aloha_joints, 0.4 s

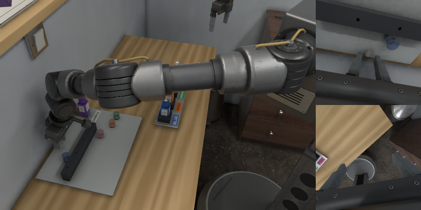R joints 107 33 -112 99 -76 12 155, 541 -265 204, 0 0 -100, 0 -100 0, 110. L joints 86 53 -119 57 -50 6 128, 596 612 47, 23 12 -97, -46 89 0, 29. Torso joints 768. Base. Camera -69 847 815, 48 -55 -68, -73 -68 3
[1.501, 0.916, -2.069, 0.988, -0.865, 0.102, 2.240, 0.26, 1.861, 0.579, -1.948, 1.725, -1.321, 0.207, 2.697, 1.00, 0.768, 0.000, 0.000, 0.000]

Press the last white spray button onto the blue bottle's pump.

[1.438, 0.882, -2.061, 0.914, -0.822, 0.125, 2.226, 0.26, 1.861, 0.580, -1.948, 1.727, -1.322, 0.206, 2.698, 1.00, 0.768, 0.000, 0.000, 0.000]
